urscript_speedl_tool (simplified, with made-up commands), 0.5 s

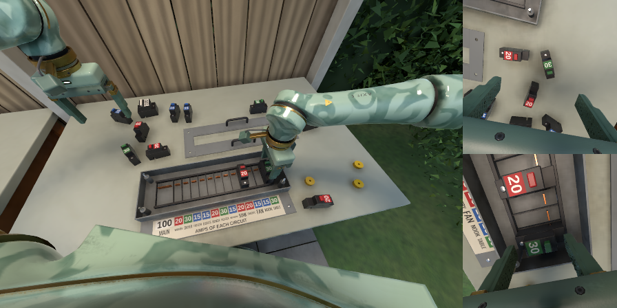R 118 421 239, 1 100 -1, -20 1 98, 66. L -341 286 316, -1 100 -2, -98 -1 -20, 105. Base. Head 9 56. Camera 492, 0 83 55, 100 0 0

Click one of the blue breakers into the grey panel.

right: speedl(in_tool([-0.145, -0.057, -0.177, 0.01, 0.01, 0.58]), a=5)
right: rq_move(101)
left: speedl(in_tool([-0.147, -0.150, 0.094, 0.00, 0.00, 1.41]), a=5)
left: rq_move(60)
set_base([0.000, 0.000, 0.000])
set_head([0.00, 0.00])
